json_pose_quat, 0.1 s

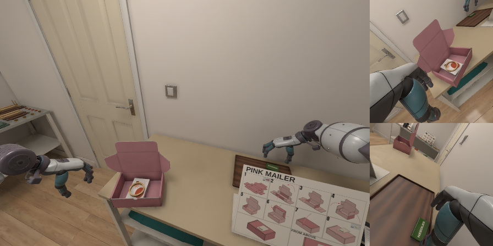R 727 -644 901, 1 0 -100, 60 80 0, 92, tips 22 1 153, 30 114 154, 6 114 154. L 609 385 986, -8 4 -100, -82 57 9, 62, tips 21 -17 154, 30 -99 155, 6 -99 155. Base. Camera 153 -12 1542, 85 -11 -52, -13 -99 0
{"right": {"position": [0.727, -0.644, 0.901], "rotation": [0.002, 0.317, 0.949, 0.001], "gripper": 0.092, "thumb": [0.022, 0.001, 0.153], "index": [0.030, 0.114, 0.154], "middle": [0.006, 0.114, 0.154]}, "left": {"position": [0.609, 0.385, 0.986], "rotation": [0.024, 0.461, -0.886, -0.037], "gripper": 0.062, "thumb": [0.021, -0.017, 0.154], "index": [0.030, -0.099, 0.155], "middle": [0.006, -0.099, 0.155]}, "base": [0.000, 0.000, 0.000]}

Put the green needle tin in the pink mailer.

{"right": {"position": [0.724, -0.644, 0.867], "rotation": [0.002, 0.316, 0.949, 0.001], "gripper": 0.082, "thumb": [0.022, 0.007, 0.153], "index": [0.030, 0.110, 0.155], "middle": [0.006, 0.110, 0.154]}, "left": {"gripper": 0.063, "thumb": [0.022, -0.016, 0.153], "index": [0.030, -0.100, 0.155], "middle": [0.006, -0.100, 0.155]}}
